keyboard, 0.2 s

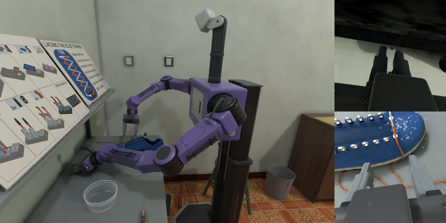R -220 480 996, -1 79 -61, -100 0 2, 60. L -445 547 734, -89 46 4, -4 0 -100, 14. Base. Camera 567, 1 31 95, 100 -2 0

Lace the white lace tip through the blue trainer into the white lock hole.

L> a1 f2
